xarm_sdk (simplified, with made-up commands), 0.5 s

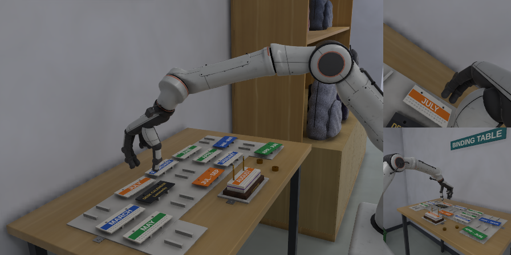R 804 169 93, -2 1 -100, 100 -7 -2, 64, tips 21 23 177, 34 109 178, 9 109 178, -14 57 94, -30 55 84. Base. Camera 137 1026 542, 47 -83 -30, -88 -48 -5
arm.set_servo_cartesian([804.4, 168.6, 92.5, -179.0, -0.5, 86.1])
arm.set_gripper_position(402)
arm.move_thumb(20.7, 23.3, 176.8)
arm.move_index(33.7, 108.9, 178.1)
arm.move_middle(9.1, 109.4, 177.9)
arm.move_ring(-13.7, 57.1, 93.5)
arm.move_little(-30.0, 55.2, 84.3)
base.move(0.0, 0.0, 0.0)

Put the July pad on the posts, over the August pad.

arm.set_servo_cartesian([839.1, 188.3, 51.7, -179.7, -0.5, 85.8])
arm.set_gripper_position(403)
arm.move_thumb(20.8, 23.8, 176.9)
arm.move_index(33.6, 108.4, 178.1)
arm.move_ring(-13.7, 57.3, 93.4)
arm.move_little(-29.7, 55.0, 83.6)
base.move(0.0, 0.1, 0.0)
